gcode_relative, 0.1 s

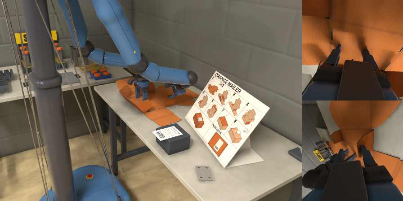R 525 -94 87, 0 76 -65, 0 -65 -76, 55. L 418 41 15, 0 0 -100, 0 -100 0, 70. Base. Camera -344 -1199 725, 50 74 -44, 84 -55 3

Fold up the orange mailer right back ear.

T1 G91 G1 X-0.2 Y11.8 Z-4.9 A1.1 B-0.1 C-0.1 S54.9
